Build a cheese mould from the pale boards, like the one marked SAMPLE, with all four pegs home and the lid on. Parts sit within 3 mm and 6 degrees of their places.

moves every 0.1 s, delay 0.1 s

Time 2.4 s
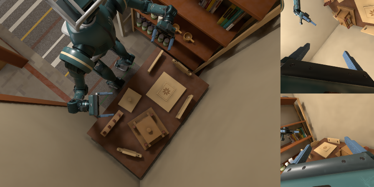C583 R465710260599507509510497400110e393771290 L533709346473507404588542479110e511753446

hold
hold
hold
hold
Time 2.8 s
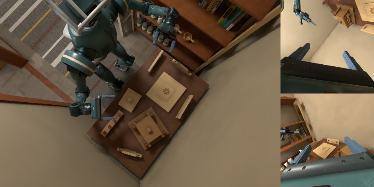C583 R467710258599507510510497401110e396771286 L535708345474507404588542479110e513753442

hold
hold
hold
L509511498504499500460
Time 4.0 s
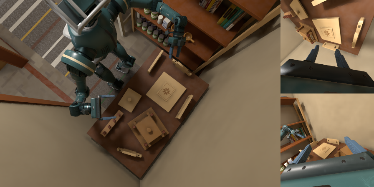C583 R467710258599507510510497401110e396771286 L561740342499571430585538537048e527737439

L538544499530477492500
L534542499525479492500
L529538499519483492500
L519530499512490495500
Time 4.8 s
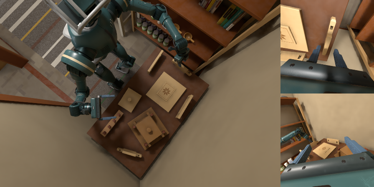C583 R467710258599507510510497401110e396771286 L581766342529593476565500576043e533733420

hold
L502509497499501500500
L505519495
L507524493
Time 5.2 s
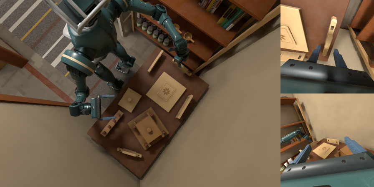C583 R467710258599507510510497401110e396771286 L581769341529592475565500576043e533734420

L507523493
L506521494
L504517496499500500500
L503509498
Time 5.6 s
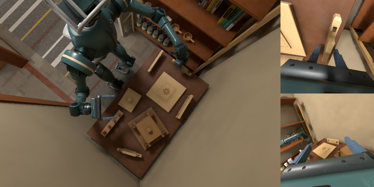C583 R467710258599507510510497401110e396771286 L584778338529592475565500576043e531736417

hold
hold
hold
L500500500500500500460
L500500500500500500460
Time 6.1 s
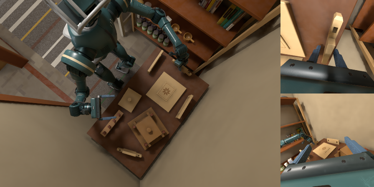C583 R467710258599507510510497401110e396771286 L585780338529592474565501576043e531737416

L500500500500500500461
hold
hold
hold
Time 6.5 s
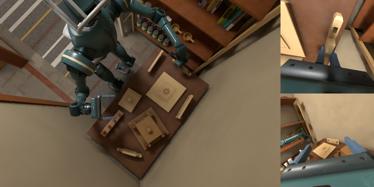C583 R467710258599507510510497401110e396771286 L585780338529592474565501576016e531737416

L500494500
L499484499
L495477491
L486477477500499500500
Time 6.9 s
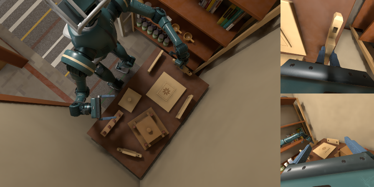C583 R467710258599507510510497401110e396771286 L585775337529592474565501576015e532736416

L477480461501498500500
L472483451501497500500
L470488448500497500500
L472493451500497499500
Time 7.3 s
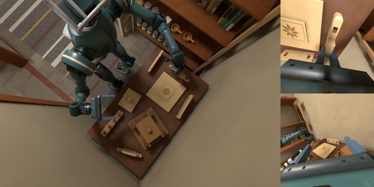C583 R467710258599507510510497401110e396771286 L575768320529593476563501578015e532733404

L478500461
L486507476
L493508488499500500500e494506490
L497505496
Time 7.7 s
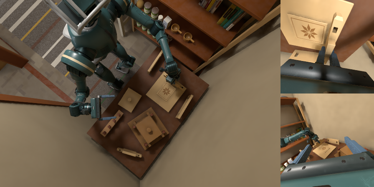C583 R467710258599507510510497401110e396771286 L567769305531592477561500579015e529731389

hold
hold
hold
L500505499
L499509499
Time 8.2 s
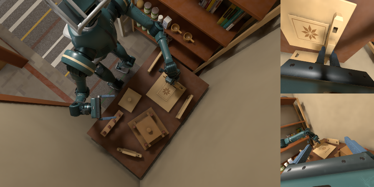C583 R467710258599507510510497401110e396771286 L566769305530592476561500579015e528733389

L499511499
L500509500500499500500
L500508500
L499507500
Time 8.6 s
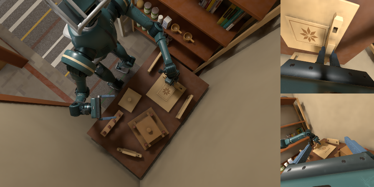C583 R467710258599507510510497401110e396771286 L566773305531592477561500580015e527734388

hold
L500501500
hold
hold
R500500500500500500460 L500500500500500500519
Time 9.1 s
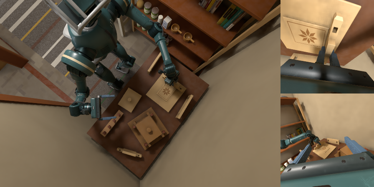C583 R467710258599507510510497401110e396771286 L566775305531592477560500580015e527735388

R500500500500500500460
R500500500500500500460
R500500500500500500460
R500500500500500500460
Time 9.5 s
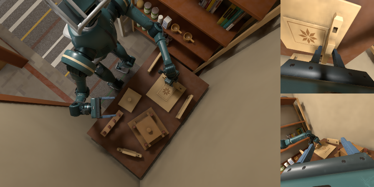C583 R467710258599507510510497401083e396771286 L566775305531592477560500580034e527735388

R500500500500500500465
hold
hold
hold
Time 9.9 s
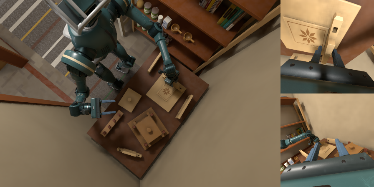C583 R467710258599507510510497401047e396771286 L566775305531592477560500580034e527735388

hold
R502504493500500501500 L498494501
R504511481500500503500 L494484504
R507521466501501509500 L493476506
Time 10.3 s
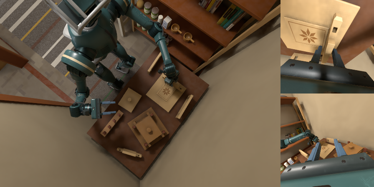C583 R467711256599508510510497401044e396771285 L565773305531592477560500580034e527735389

R509531453503503517500 L494473506
R510537445504505524500 L496475512
R509540442504506527500 L498479525
R509540442503507528500 L500482541502500500500
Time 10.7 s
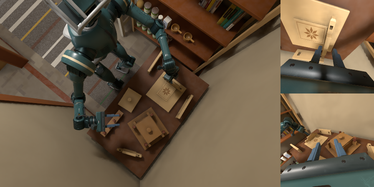C583 R472724235594534507506504400044e392764274 L563763309531592476561500580034e530732392

R508539442503508528500 L500482554503500500500
R507539442503509528500 L500482561504499500500e507501547
R506539442502509528500 L500484564504499500500
R504536444500510526500e513457466 L500486561504499500500e505489552
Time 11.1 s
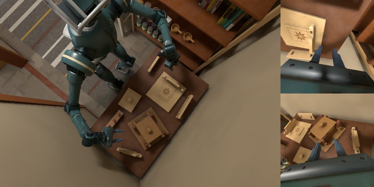C583 R476741211573568501493509401044e389747255 L562755333532593480560496580034e534732409

R502533449499510523500e519463472 L500488556504499500500e503485549
R501531453499509521500e526471478 L500488552504499500500e499486544
R501530454499508518500e535482484 L500487555504500500500e496480549
R503530456498507514500 L500486561505499500500e492477554
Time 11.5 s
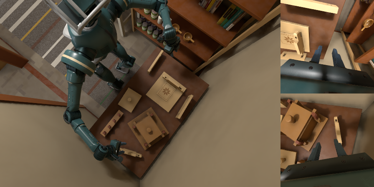C583 R478755190547588494479504402044e398731243 L562749356533593485559492580034e534728431

R504526468498505509500 L500485565505499500500
R504520481 L499485565504499500500
R502511492 L499486560504499500500
R502504498499500500500 L500487553503500500500
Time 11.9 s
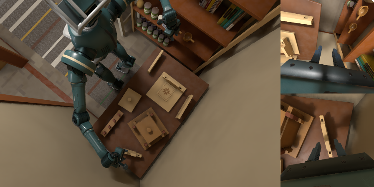C583 R479765178537593490473501404044e412729240 L561742384534594491558487581034e528719454

L500491540502500500500
R501500500 L500494527
L500497513
hold
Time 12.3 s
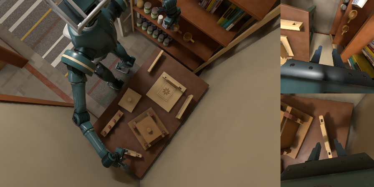C583 R480766178536593490473500404044e412729240 L561739399534594493558485580034e519712468

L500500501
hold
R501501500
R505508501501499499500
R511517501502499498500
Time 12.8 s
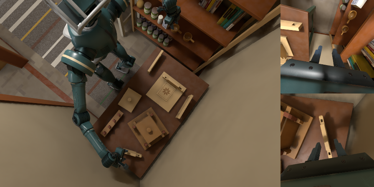C583 R480766178537592490473500404044e412729240 L561739399534594494558485580034e518712469

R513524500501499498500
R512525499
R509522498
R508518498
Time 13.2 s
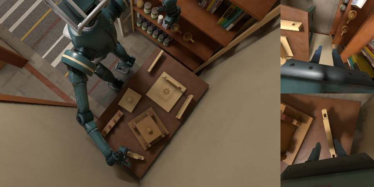C583 R485776178539592492474502403044e417732241 L561739399534594494558484580034e518712469

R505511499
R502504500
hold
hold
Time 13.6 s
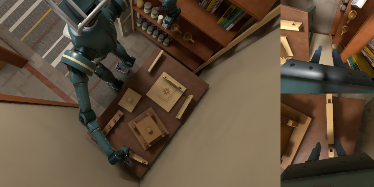C583 R487780177539592492474502403044e420733242 L561739399534594494558484580034e518712469

R505499492499506496500
R512498485497511492500
R518498483497512491500
R522499485497510492500
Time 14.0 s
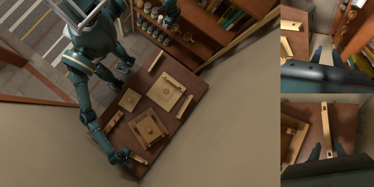C583 R490780173544589485465502407044e421733242 L561739399534594494558484580034e518712469

R523500487498506496500
R519501490499502499500
R511500494
R504500498
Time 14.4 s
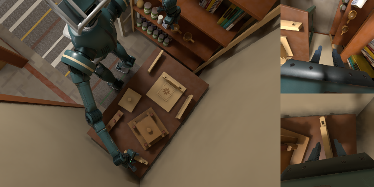C583 R499780168548586481458503409044e431731242 L561739399534594494558484580034e518712469

hold
hold
R499500500500500500460
R499500500500500500460
R500500500500500500460
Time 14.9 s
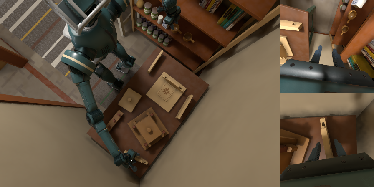C583 R500780168548586480458503409041e433730242 L561739399534594494558484580034e518712469

hold
hold
hold
R500497500
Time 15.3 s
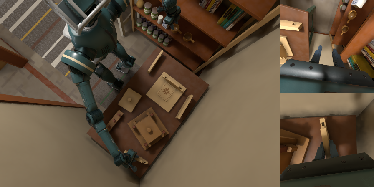C583 R500780168548586480458503409015e433730242 L561739399534594494558484580034e518712469

R500486500
R500471500
R501455504 L500500500
R504444509e492492496
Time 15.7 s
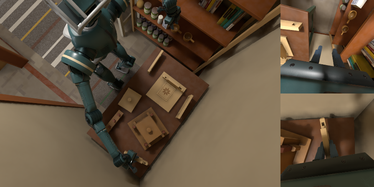C583 R499774168547586480458502409015e431729242 L561739399534594494558484580034e518712469

R508442518500501500500
R512445527501502500500
R517456538501503500500
R522466547501503500500
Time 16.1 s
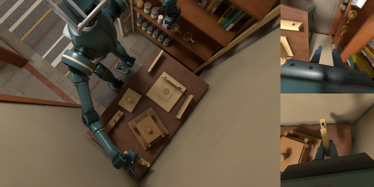C583 R502750176547586479457502410015e428726240 L561739399534594494558484580034e518712469

R525480554501503500500
R526489558501503500500e507514507
R526498559500503500500e511517509
R526502559500503500500
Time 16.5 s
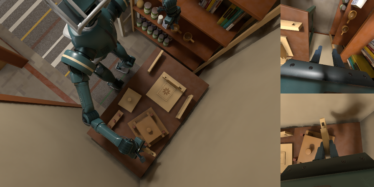C583 R511740198545586477452502412015e428729241 L561739399534594494558484580034e518712469

R527504559501503500500
R527503559501503500500e519508509
R526503559501503500500e520503508
R525503558501503500500e520498506
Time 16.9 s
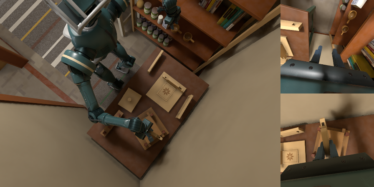C583 R522741223543587475448502415015e435734245 L561739399534594494558484580034e518712469

R525504558500503500500e522492504
R525505558500503500500e524490505
R525510557501503500500e527490508
R525516555501503500500e527493511
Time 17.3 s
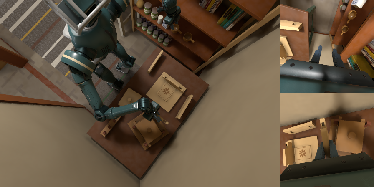C583 R532743248542587473444501417015e445732248 L561739399534594494558484580034e518712469

R523526551e525497513
R520534545500502499500e521504516
R514540533
R508542522
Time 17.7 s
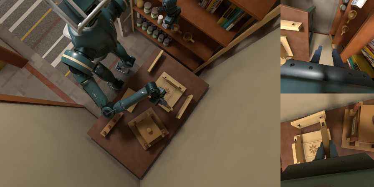C583 R542753270540587471440501420015e456730254 L561739399534594494558484580034e518712469

R504535510
R502524504
R500512501
hold
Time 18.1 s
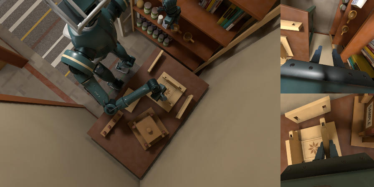C583 R544768276541587471440502420015e456736258 L561739399534594494558484580034e518712469

hold
hold
R500504500500501501500
R501508500499501501500
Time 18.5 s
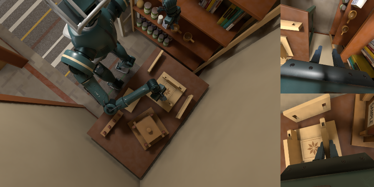C583 R544769276541587472440502420015e456737258 L561739399534594494558484580034e518712469

R501510500
R500509500
R500509500
R500507500
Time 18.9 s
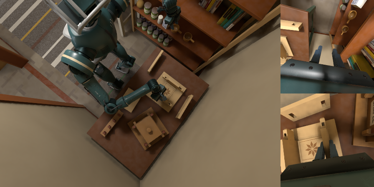C583 R544773276540587470439501421015e456738259 L561739399534594494558484580034e518712469

R500504500
hold
hold
hold
R500499500500501500529
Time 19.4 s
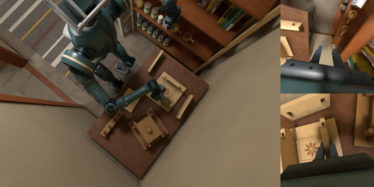C583 R544775276540587470439501421015e456739259 L561739399534594494558484580034e518712469

hold
R500500500
hold
hold
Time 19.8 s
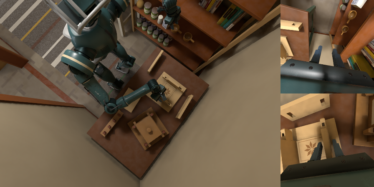C583 R544774276539587470438501421038e456739259 L561739399534594494558484580034e518712469

hold
R497495502
R493485505
R492477507
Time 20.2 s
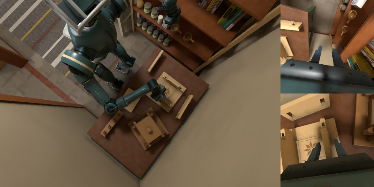C583 R544774276539587470438501421044e456739259 L561739399534594494558484580034e518712469

R492473507
R493475513500497501500e506483493
R495480522500492504500e511481496
R496488533500484508500
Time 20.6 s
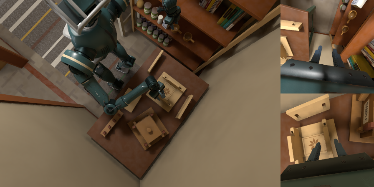C583 R540763280540587471440501420044e457734257 L561739399534594494558484580034e518712469

R496493543500473511500
R495496548500466512500
R495499550501464511500
R495500550501463508500
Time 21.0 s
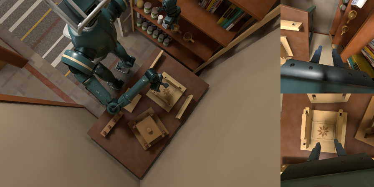C583 R538759297535592484473494404044e463730259 L561739399534594494558484580034e518712469

R496501550502462504500
R495501550503462502500
R494501549503462503500
R494502549503462503500
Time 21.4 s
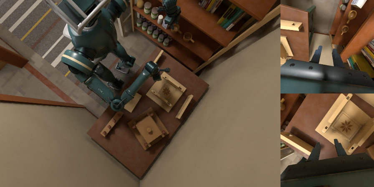C583 R535760318532595505529495404044e468729263 L561739399534594494558484580034e518712469

R494504549504462502500
R495506547504466500500
R495507544504472498500
R496510536503481498500
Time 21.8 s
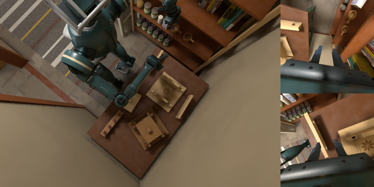C583 R533761339521595524574500433044e474729271 L561739399534594494558484580034e518712469

R497511523502491499500
R499509512
hold
R500501501
